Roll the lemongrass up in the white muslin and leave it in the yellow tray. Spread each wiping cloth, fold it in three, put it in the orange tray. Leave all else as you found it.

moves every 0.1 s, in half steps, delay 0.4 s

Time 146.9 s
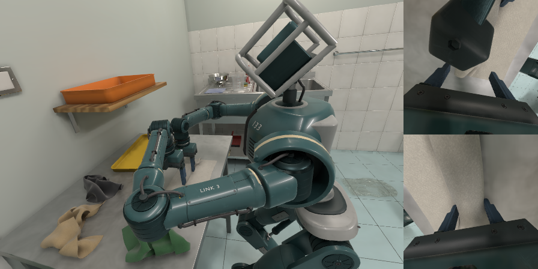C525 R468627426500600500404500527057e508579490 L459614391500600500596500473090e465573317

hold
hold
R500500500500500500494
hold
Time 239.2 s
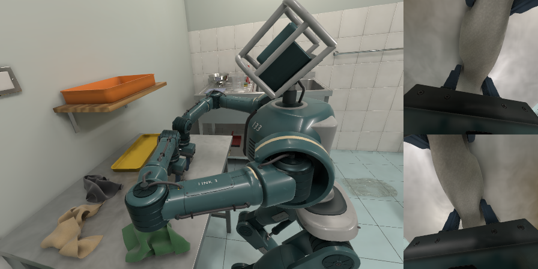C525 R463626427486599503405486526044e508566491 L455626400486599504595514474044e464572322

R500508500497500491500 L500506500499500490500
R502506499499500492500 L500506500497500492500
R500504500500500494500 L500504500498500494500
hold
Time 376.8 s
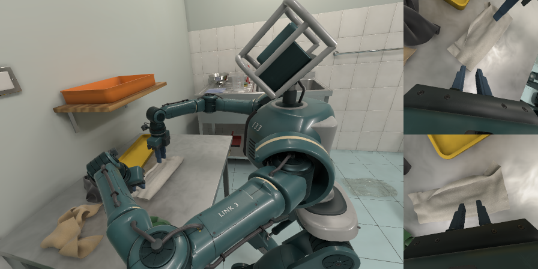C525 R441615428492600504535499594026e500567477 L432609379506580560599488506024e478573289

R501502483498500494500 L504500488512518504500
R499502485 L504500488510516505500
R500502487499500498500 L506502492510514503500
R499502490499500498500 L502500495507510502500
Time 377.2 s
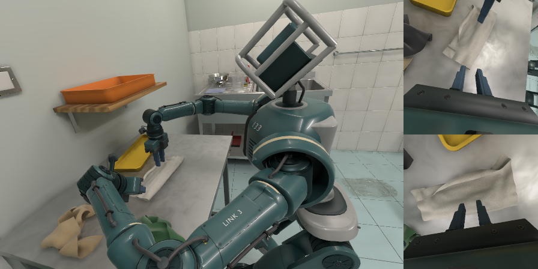C525 R441616423497600502535500594026e498568473 L433609376514572568599494486024e480576287

hold
L500500500501502502500
hold
hold
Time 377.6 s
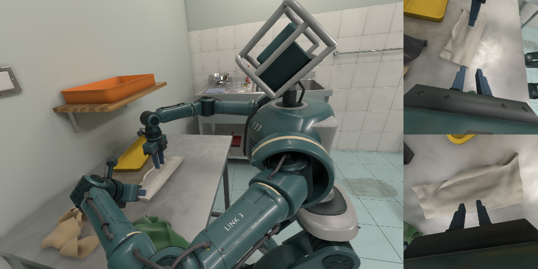C525 R441616420499600501535499594026e497568470 L434609374520567571597499474024e480578286

hold
R498516501497502499500
R496530501497504499500
R494536502
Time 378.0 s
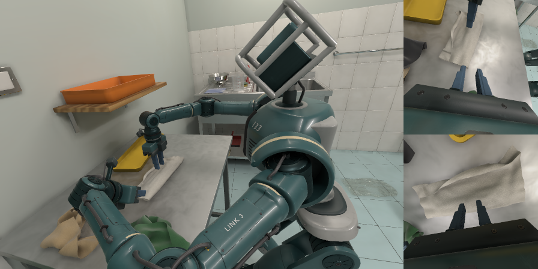C525 R441616420500600501535499594026e497568470 L434609374520567572596500473024e480578286

R496530501
R500520500
hold
hold
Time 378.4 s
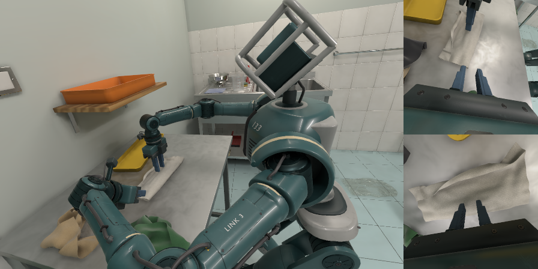C525 R440621420500600500537500593026e497571470 L434609374520567572596500473024e480578286

hold
R500500500
R500502500
hold
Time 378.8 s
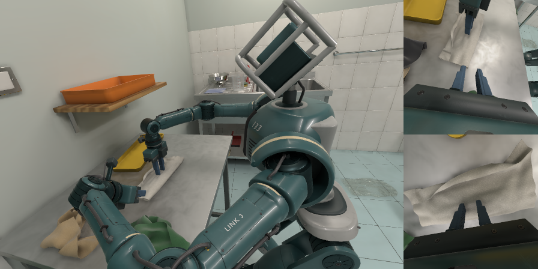C525 R440624420500600500537500593026e497572470 L434609374520567572596500473024e480578286

R500504500
R502504499
R508504497
R509504497
R511504496
R511504496
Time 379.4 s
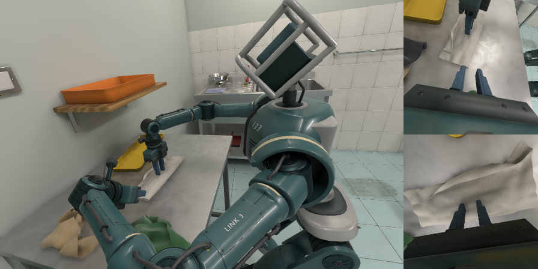C525 R440624420500600500537500593026e497572470 L434609374520567572596500473024e480578286

R511504494
R511504496
R511504496
R511504496
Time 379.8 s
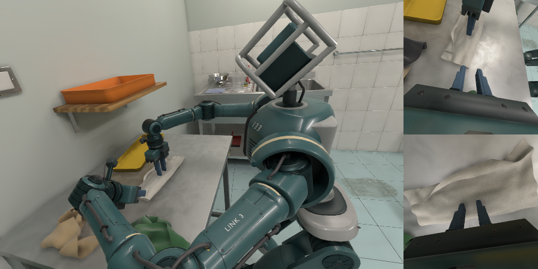C525 R442624419500600500537500593026e497573471 L434609374520567572596500473024e480578286

R511504496
R511504496
R511504496
R511504494
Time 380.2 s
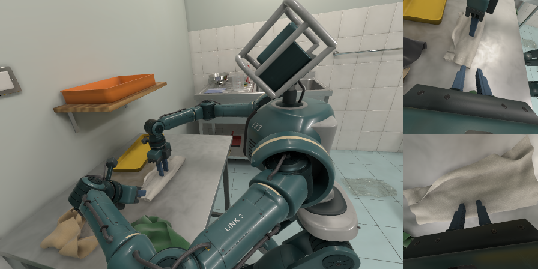C525 R445624418500600500537500593026e498573472 L434609374520567572596500473024e480578286

R511504494
R511502496
R511502496
R511504496
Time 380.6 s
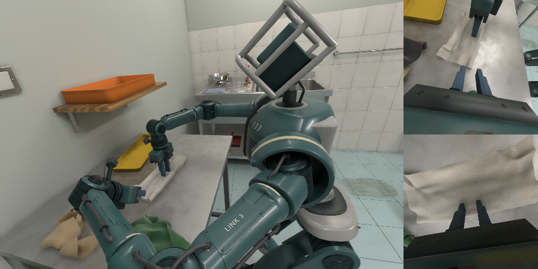C525 R447624417500600500537500593026e498573473 L434609374520567572596500473024e480578286

R511504496
R511504496
R511504496 L500502500
R511502494
